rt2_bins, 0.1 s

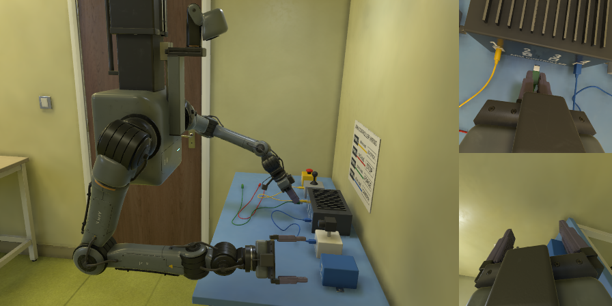R 498 -198 202, 99 10 3, 8 -45 -89, 94. L 528 493 86, 59 0 -80, 0 -100 0, 14. Base. Camera 398 -1043 720, -12 96 -27, 99 13 2

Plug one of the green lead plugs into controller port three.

0 128 128 128 128 128 128 0 129 124 125 129 127 126 236 128 128 128
